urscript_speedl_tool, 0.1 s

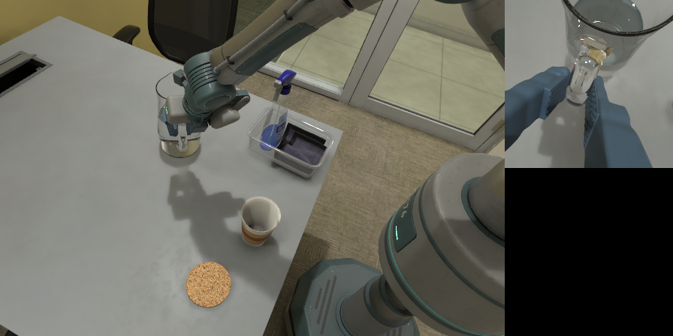R -87 567 552, -24 89 40, 93 10 35, 21. Camera 726, 10 78 61, 99 -13 0

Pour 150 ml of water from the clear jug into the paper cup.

speedl(in_tool([0.009, -0.047, 0.010, -0.25, 0.08, 0.47]), a=5)
rq_move(255)
